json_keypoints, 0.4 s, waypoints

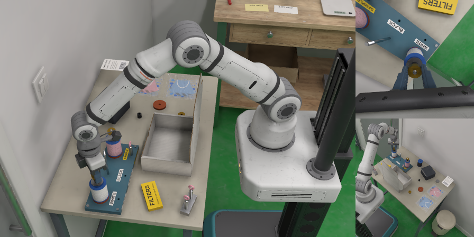R 639 173 135, 0 0 -100, -54 84 0, 27. Base. Camera 361 985 1182, 1 -72 -70, -100 -2 0
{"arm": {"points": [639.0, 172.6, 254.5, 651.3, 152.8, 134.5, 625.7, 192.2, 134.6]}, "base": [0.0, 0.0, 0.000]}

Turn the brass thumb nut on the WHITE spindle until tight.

{"arm": {"points": [639.2, 172.6, 255.2, 654.3, 148.6, 135.2, 623.2, 196.5, 135.3]}}
